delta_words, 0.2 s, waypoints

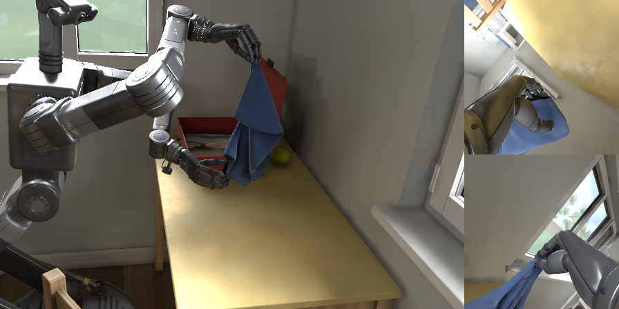R 85 286 1213, 66 74 -12, 73 -67 -13, 0, tips 14 39 125, 22 49 125, 3 49 126, -12 47 122, -28 48 110. L 24 654 1248, 99 0 13, -12 -34 93, 69, tips 15 -5 124, 21 -89 125, 4 -89 125, -13 -89 121, -28 -91 109. Base. Camera 818, 3 43 90, 100 -8 0

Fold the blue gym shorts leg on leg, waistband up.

R right 0 tipaway 0t504530487i497484493m502492496r500500500l500500500 L right 0 open 1t500499500i500500500m500500500r500500500l500500500
